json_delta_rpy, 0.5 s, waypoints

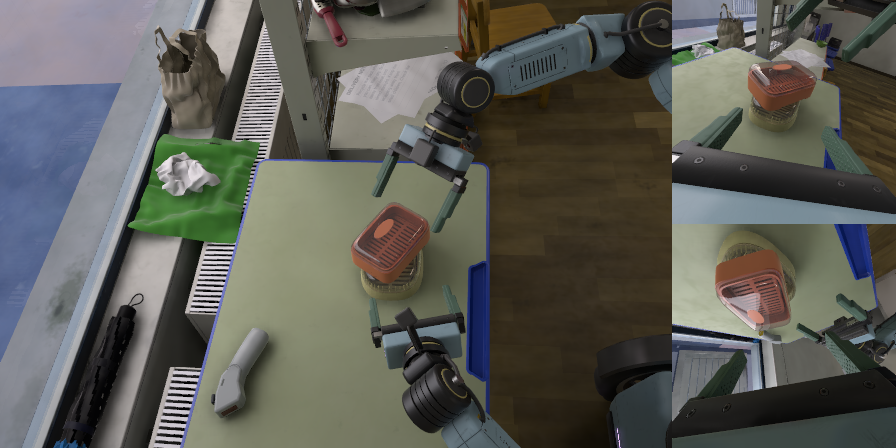R 609 -193 173, 43 59 -68, -82 58 -1, 110. L 602 -67 87, 22 -90 -37, -97 -23 0, 110. Camera 548 415 994, 17 -56 -81, -99 -11 -14

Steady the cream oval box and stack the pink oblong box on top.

{"done": true}
